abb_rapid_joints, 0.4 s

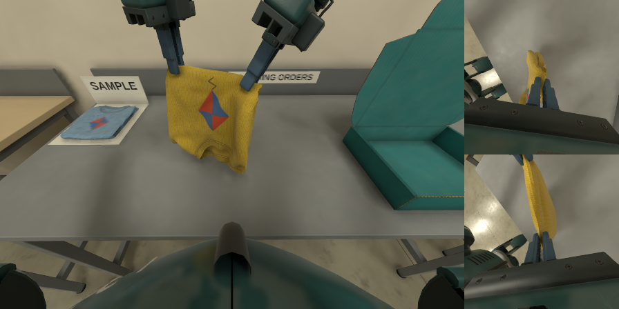R joints 118 35 -81 101 -56 82 13, 395 -31 274, 5 46 -88, 87 -45 -19, 7. L joints 125 25 -94 79 -64 104 -61, 469 113 277, 7 1 -100, 88 -46 5, 6. Torso joints 290. Base. Head 0 45. Camera 110 0 380, 71 0 -71, 0 -100 0
T_ROB_R: MoveAbsJ [117.7,34.8,-81.1,100.5,-56.1,81.6,12.5], vmax, fine, tool0;
T_ROB_R: g_MoveTo 6.6;
T_ROB_L: MoveAbsJ [125.3,25.1,-94.2,79.3,-63.6,104.5,-61.2], vmax, fine, tool0;
T_ROB_L: g_MoveTo 6.3;
Set_torso [290.1];
Set_base [0.0,0.0,0.0];
Set_head [0.0,45.1];

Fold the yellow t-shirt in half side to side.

T_ROB_R: MoveAbsJ [126.0,30.6,-83.6,104.8,-60.0,76.7,37.4], vmax, fine, tool0;
T_ROB_R: g_MoveTo 5.2;
T_ROB_L: MoveAbsJ [126.8,23.8,-95.3,73.4,-63.9,104.6,-82.6], vmax, fine, tool0;
T_ROB_L: g_MoveTo 5.7;
Set_base [-0.1,-0.1,0.0];
